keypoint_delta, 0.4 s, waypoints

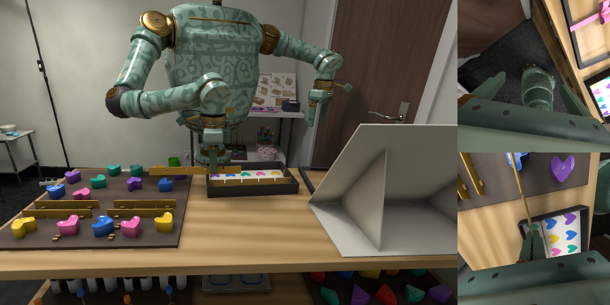R -38 286 608, 0 100 0, -8 0 100, 1. L 350 217 906, -1 100 0, -66 0 -75, 110. Base. Camera 366, 1 37 93, 100 -2 0

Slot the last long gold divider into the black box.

R619506571501500504500500495 L500500500 B500500500
